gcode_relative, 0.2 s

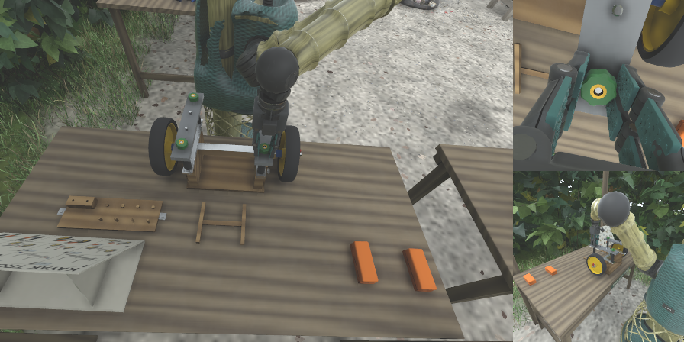R 220 -672 259, 0 -1 -100, 98 20 0, 30. Base. Camera 279 -1115 768, -9 57 -82, 96 27 8

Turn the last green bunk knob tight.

G91 G1 X0.0 Y0.0 Z0.0 A0.0 B-0.1 C-22.9 S21.5
